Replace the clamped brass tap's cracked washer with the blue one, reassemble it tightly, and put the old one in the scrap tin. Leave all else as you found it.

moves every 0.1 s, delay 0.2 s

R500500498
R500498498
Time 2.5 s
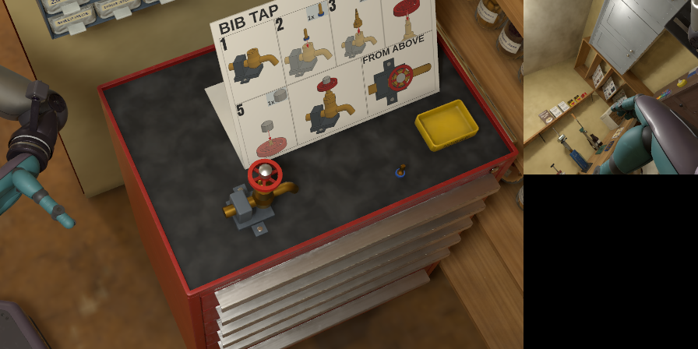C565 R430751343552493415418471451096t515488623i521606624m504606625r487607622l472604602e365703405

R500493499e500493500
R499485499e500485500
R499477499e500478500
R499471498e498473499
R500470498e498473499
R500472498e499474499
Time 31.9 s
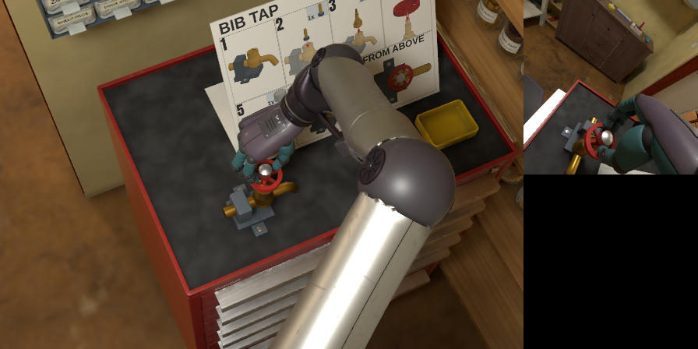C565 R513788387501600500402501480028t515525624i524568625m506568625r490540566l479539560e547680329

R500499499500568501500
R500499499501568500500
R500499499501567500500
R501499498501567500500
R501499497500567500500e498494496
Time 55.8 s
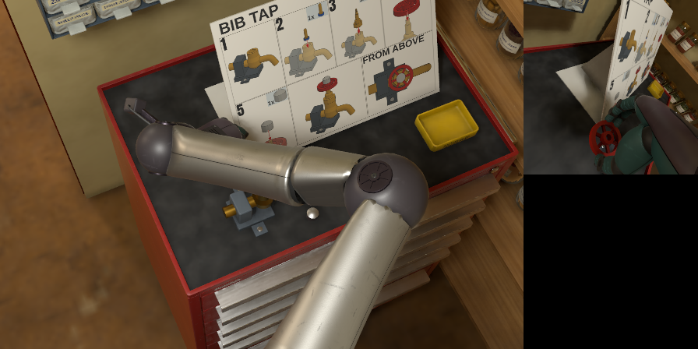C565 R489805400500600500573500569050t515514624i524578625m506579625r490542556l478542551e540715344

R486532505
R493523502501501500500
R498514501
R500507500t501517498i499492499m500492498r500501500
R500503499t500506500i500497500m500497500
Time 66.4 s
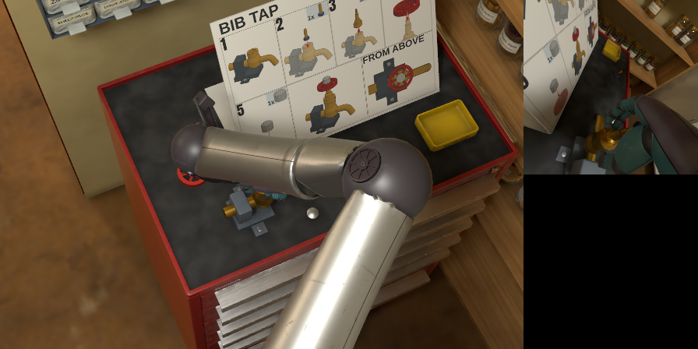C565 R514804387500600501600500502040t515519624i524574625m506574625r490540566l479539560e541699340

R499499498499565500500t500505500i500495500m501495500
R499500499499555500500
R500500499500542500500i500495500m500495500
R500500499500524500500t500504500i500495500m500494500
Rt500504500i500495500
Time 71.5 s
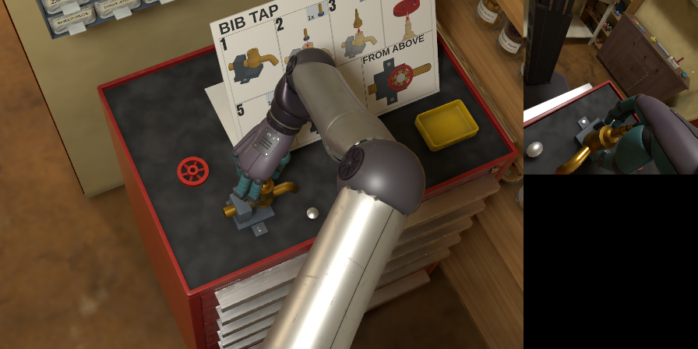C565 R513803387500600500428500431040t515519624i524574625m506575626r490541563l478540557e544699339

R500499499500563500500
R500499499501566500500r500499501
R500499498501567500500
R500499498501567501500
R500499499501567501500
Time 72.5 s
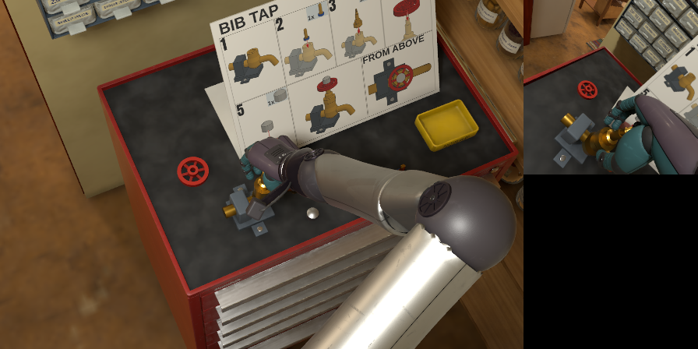C565 R513803388499600500460500591040t515520624i524574625m506575626r490540566l478539559e559682320

R499500497500567499500
R499500497500567499500e471518533
R499500497500567499500
R499499498499567499500e469525532
R498499498499567499500
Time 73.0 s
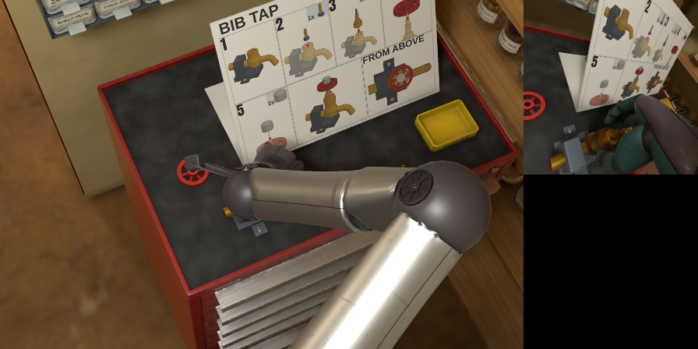C565 R513803388499600500558500581040t515520624i524574625m506575626r490540566l478539559e551689331

R498500498499567499500
R498500498499566499500e477532522
R498500498499567500500
R499499498499567500500
R499499499500565500500t500505500i500496500m500495500
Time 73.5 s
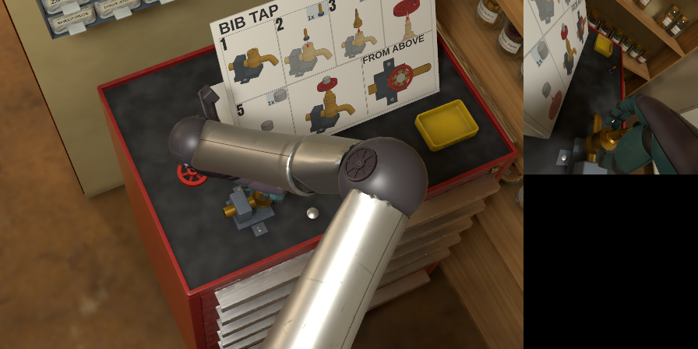C565 R513803387500600501600500492040t515520624i524574625m506575626r490540566l478539559e540702342

R499500499500555500500
R499500499499542500500i500496500m500495500
R500500499499524501500t500504500i500496500m500494500
Rt500501500i500496500m500495500
Rt500499500i500498500m500499500
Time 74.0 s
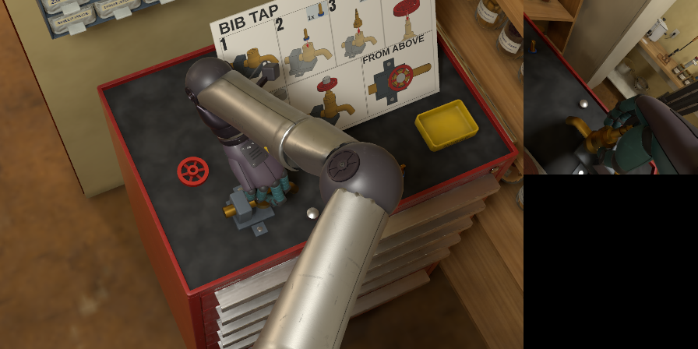C565 R513803387500600500559500419031t515524624i524570625m506569626r490540566l478539559e538711344

Rt501508498i499498499m500496498r500500499
Rt502517496i499495499m500493497r500500497l500500498
Rt502523494i499491498m500489496l501500497
Rt502520494i499491498r500500497
R500499499501498500500t502521494i498490497m499488495r500500497l501501498
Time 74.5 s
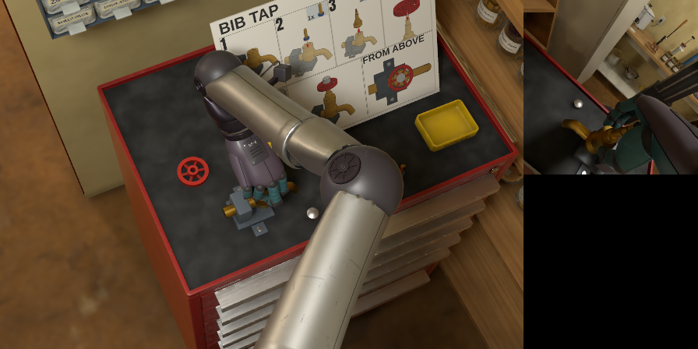C565 R513803387500600499555500417027t515526624i524568625m507568625r490540564l478539558e539711344

R500499499501488500500r500500497l501500498
R500499499500476500500r500500497l500500498
R500499499500459499500m500488496r500500497l500500498
R500499499500445499500e502479495
R500499499501436500500t500521494r500501498l500501498
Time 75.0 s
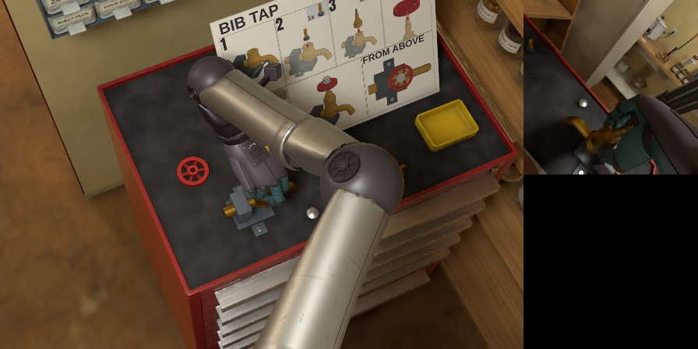C565 R513803387500600500575500434026t516526624i523567625m506567625r490540559l479540554e538708344

R500499499500434500500
R500499499500434500500
R500499499500434499500m500489496r500501499l500501498e520472481
R500499499500434500500
R500499499501434500500
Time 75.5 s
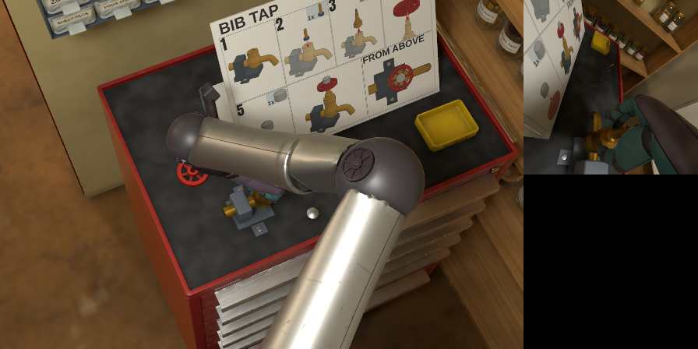C565 R513803387500600500596500528026t515526624i523567625m506567625r490541557l478541552e543695338

R500499499501434500500i500491498r499501499e532478469
R500499499501433500500
R500499499500433500500e531485467
R500500499500433500500
R500500500501434500500
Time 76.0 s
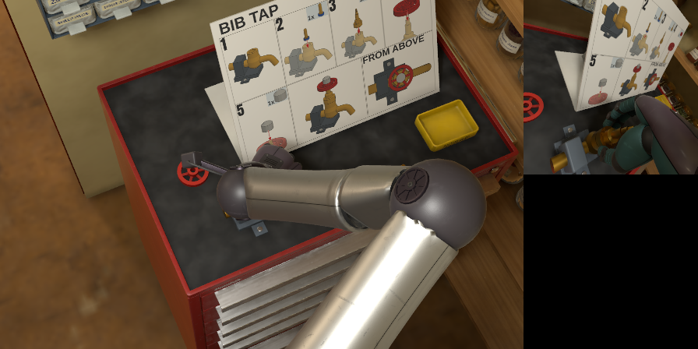C565 R513803387500600499525501597026t515526624i524566625m506567625r490542556l478542551e556685325

R500500500501434501500
R500500500501434501500
R500500500500433501500
R500500500500433501500e490513517
R500500500499434500500
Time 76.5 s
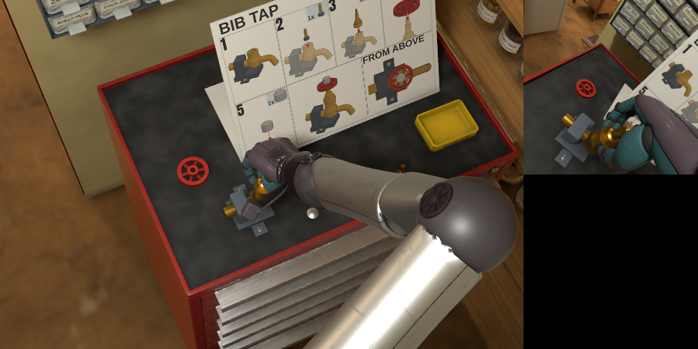C565 R513803387500600500429500571026t515526624i524566625m506567625r490542556l478542551e559682321

R499500500500434500500
R499500500500434500500
R499500500499434500500
R499500500499436500500
R499500500499445500500
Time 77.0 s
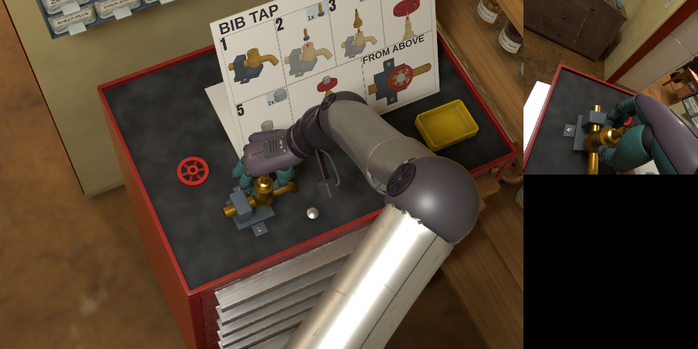C565 R513803387500600501403500475026t515526624i524566625m506567625r490542556l478542551e551692333

R499500500499458500500
R499500500500475500500
R499500500500488500500t501516495i499494498m500492497r500501500
Rt500506499i499498500m500497499
R499499499500500500500t500499500i500501500m500501500r500499500
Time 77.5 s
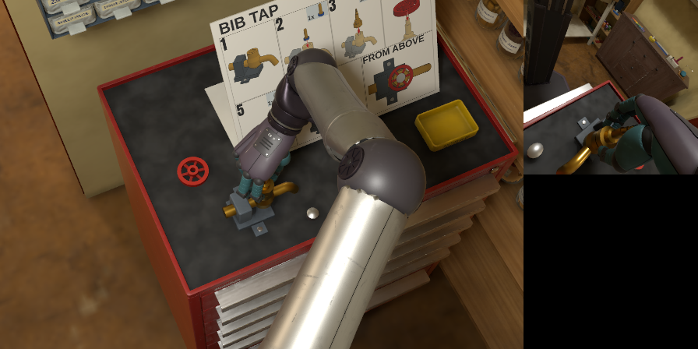C565 R513803387500600500434500425026t515526624i524566625m506567625r490542556l478542551e542699340

Rt500497500i500503500m500503500r500499500
Rt500495500i500505500m500505500
Rt500495500i500507500m500507500r500499504l500499503
Ri500504500m500504500
Rt500498500r500499507l501498506
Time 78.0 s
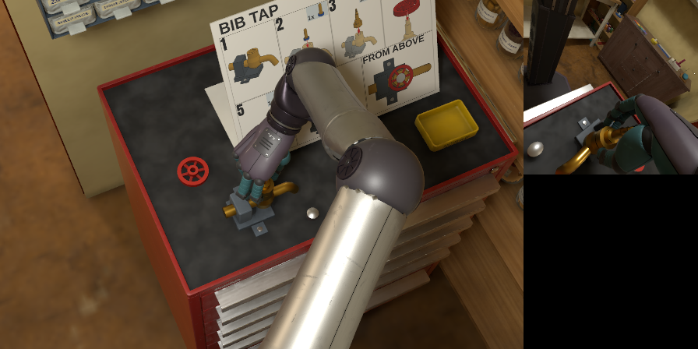C565 R513803387500600500434500425036t515521624i524572625m506573626r490541557l478541551e542699340

R500499500500502500500l500499503
R500499499500512500500i499500500r500500504
R500499499500525500500t501500500r500500502l500500502
R500499499500542500500r500500502
R500499499500555500500
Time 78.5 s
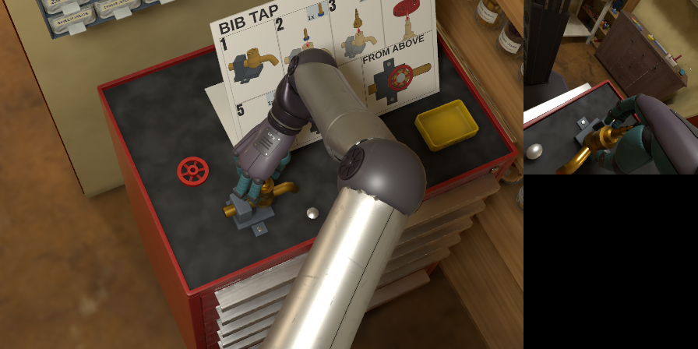C565 R513803387500600500424500435040t515519624i524574625m506574625r490540564l478540556e544698339

R500499499500563500500l501500502
R500499498501566500500
R500499498501567500500
R500499498501567501500
R500499499501568501500
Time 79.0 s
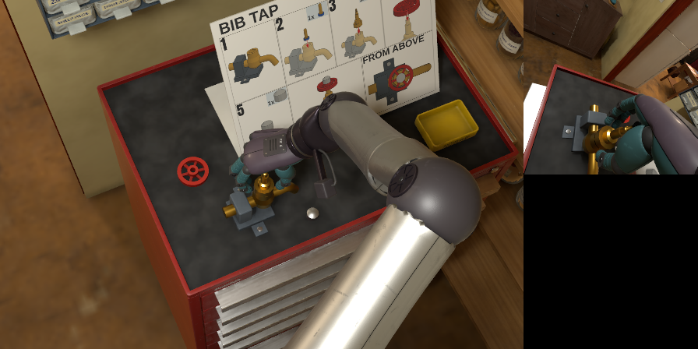C565 R513803387501600500402501521040t515519624i523574625m506574625r490540566l479539559e555687327

R500499498501568500500
R501499498500567500500
R501499497500567500500e506506498
R500500498500567500500
R500500497500567499500e491517520
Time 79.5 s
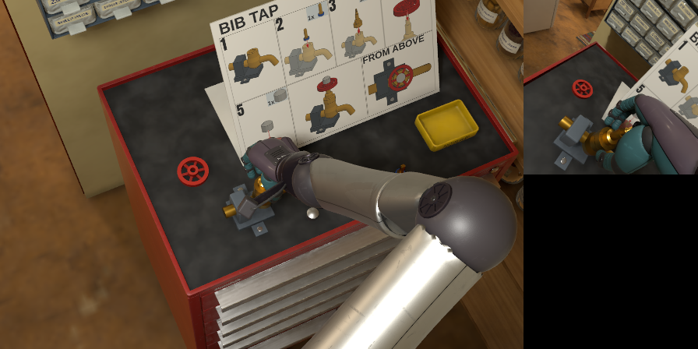C565 R513803388499600500469500595040t515519624i523574625m506574625r490540566l479539559e559682320

R500500497500567499500
R499499497500567499500e472519533
R499499498500567499500
R498500497499567499500
R498500498499567499500e469527530
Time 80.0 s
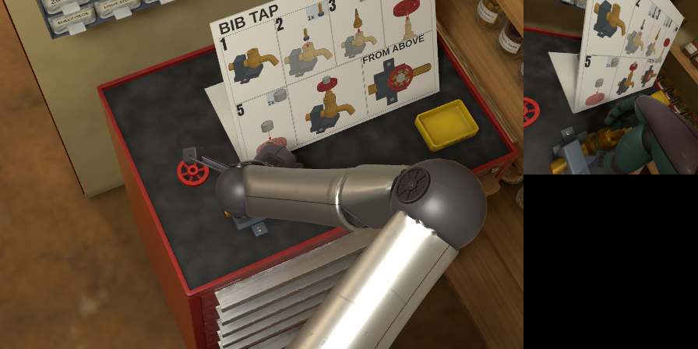C565 R514803388499600501566500575040t515519624i523574625m506574625r490540566l479539559e551689331

R498500498499567499500
R499500498499567500500
R499499498499567500500
R499500498499567500500e488533513
R498500499499565500500t500505500i500496500m500495500
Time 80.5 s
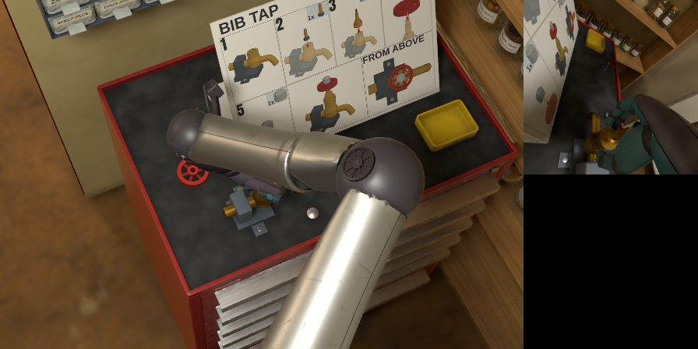C565 R514803387500600501598500481040t515519624i523574625m506574625r490540566l479539559e540701342

R499500499499555500500
R500499499499542500500t500505500i500496500m500495500
R500499498500524500500t500504500i500496500m500494500
Rt500504500i500496500
Rt500499500i500499500m500500499
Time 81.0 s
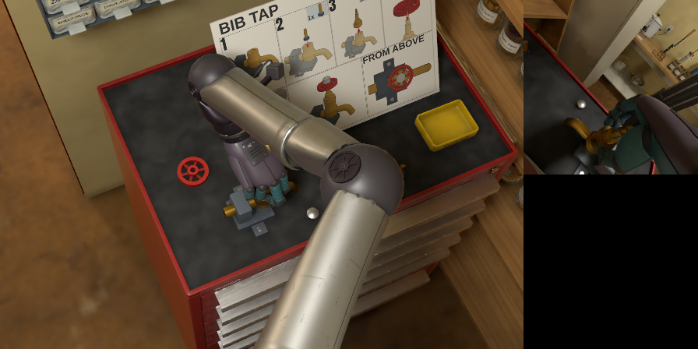C565 R513803387500600500557500418030t515524624i523569625m506569626r490540566l479539559e539711344

Rt500508498i500498499m500496498r500500499
R500500500t501516496i499494499m500493497r500500497l500500497
Rt502522493i499490497m499489496
Rt502520494r500500497
Rt502520494i499489497m499489496r500500497l501501498
Rl501501498
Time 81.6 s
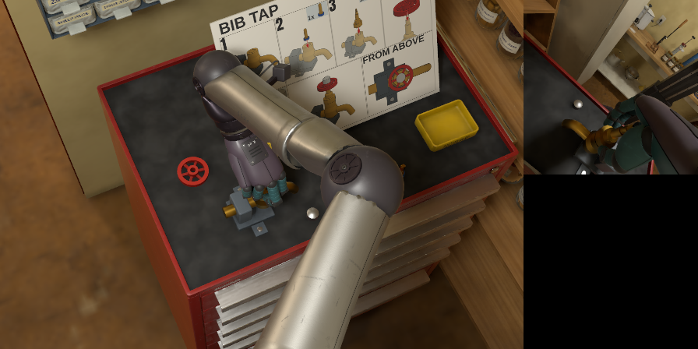C565 R513803387500600500556500417026t515527624i524568625m506567625r490540563l479540557e539711344

R501499499r500500497l501501498
R502499499r500500497l500500498
hold
Rr500501497l500500498
hold
hold
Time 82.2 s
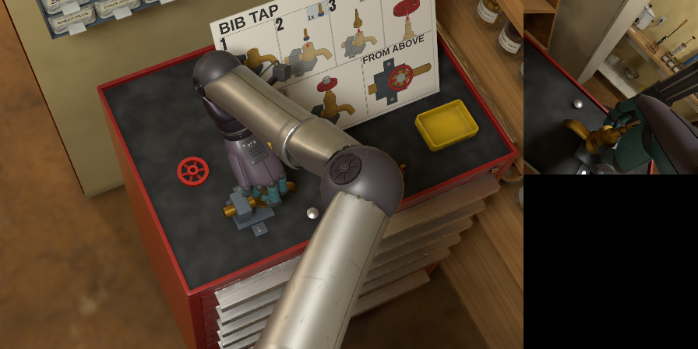C565 R513803387500600500556500417026t515527624i524568625m505567625r490540558l479540553e539711344

R501499499500489500500m501490497r500501499l500501499
R501499499500476500500
R501499499500458500500
R502499499500446500500r499501499
R502499500500438500500e507475492
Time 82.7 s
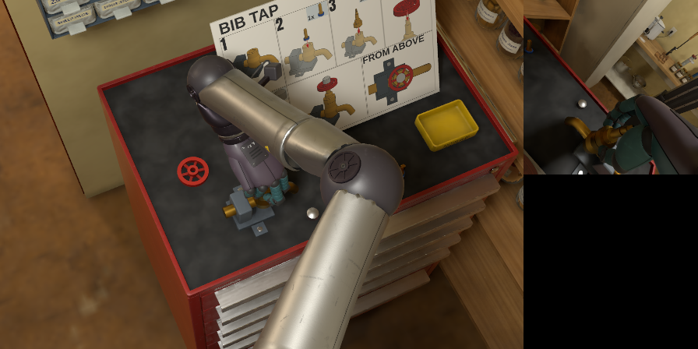C565 R513803387500600500575500433026t515527624i524568625m506567625r490542556l478542551e538708344

R501499500500435500500
R501499500501435500500
R501499500501435500500
R501499500501435500500e524474477
R500500500500435500500
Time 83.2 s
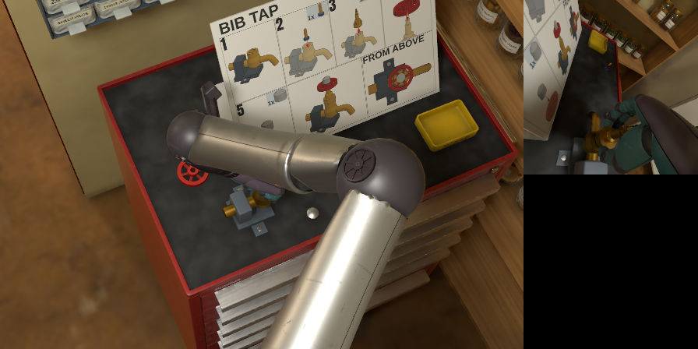C565 R513803387500600500597500525026t514526624i524567625m507566625r490542556l478542551e544696338

R500500500500435500500e531479470
R500499500501434500500
R500500499501434500500t504522494m499492497r500501500e531484467
R500500499501435500500
R500500499500435501500
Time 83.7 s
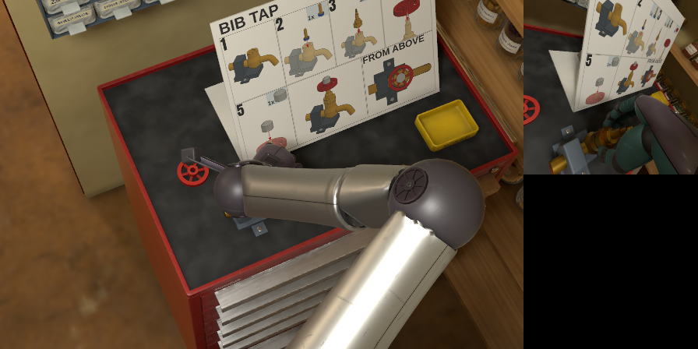C565 R513803387500600500530500595026t515525624i524566625m506566625r490542556l478542551e556686326

R500500499500435501500
R499500499500434501500
R499500499500434501500e494502507
R499500499500435501500
R500500499500435501500
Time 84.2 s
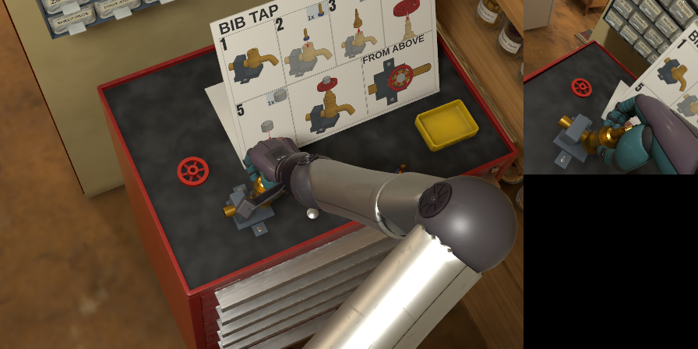C565 R513803387501600500435500576026t516526624i524567625m506565625r490543556l478542551e558681321

R500500498500435500500e487524525
R500500498499435500500
R500500498499435500500
R500501498499437500500
R500500499499446500500t501521494i498489497
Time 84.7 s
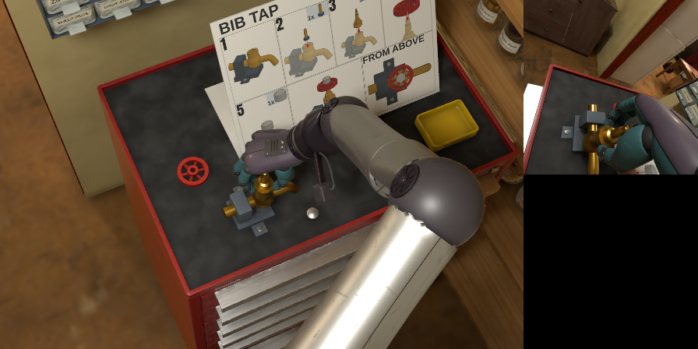C565 R513803387500600501401500485026t516526624i524568625m506566625r490543556l478542551e552691331

R500500499499459500500
R500500499499475500500
R500499499
R500498499
R500496499
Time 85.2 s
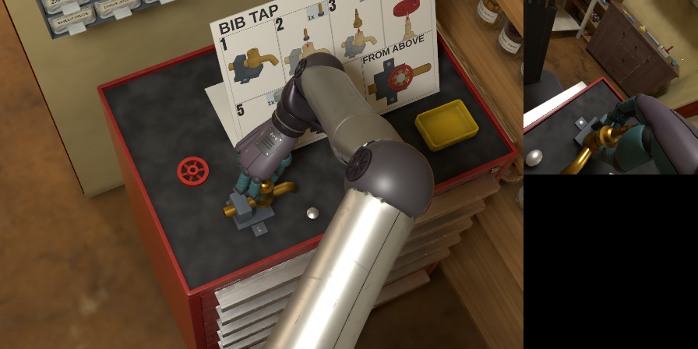C565 R513803387500600500425500433026t514527624i523568625m505567625r490543556l478542551e544698339

hold
hold
hold
hold
hold
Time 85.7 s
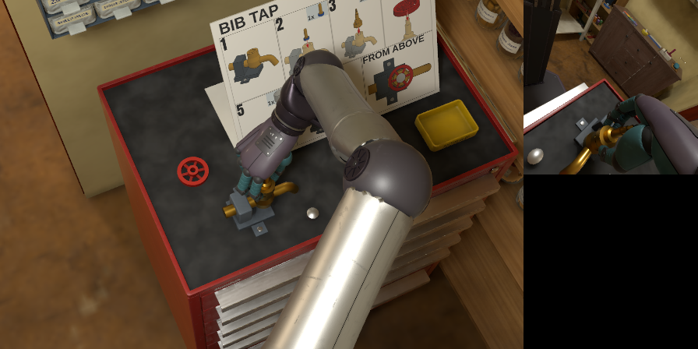C565 R514802387500600500426500433026t514527624i523568625m505567625r490543556l478542551e543698339

hold
R498499499
R498499499
R498499499
hold
Rt504520494m501491497
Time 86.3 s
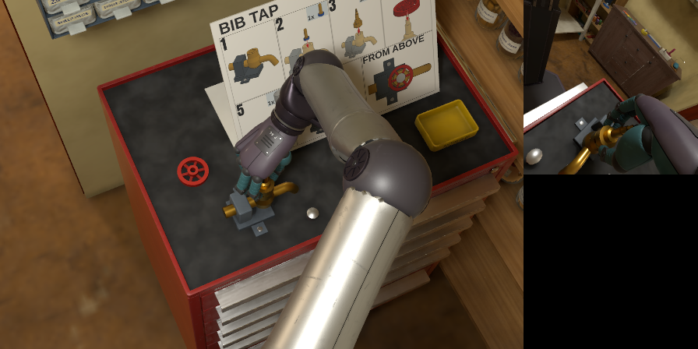C565 R513802387500600500425500433026t514527624i523568625m505567625r490543556l478542551e543698339

hold
hold
R500495499
R500491499
R500485499500501500500
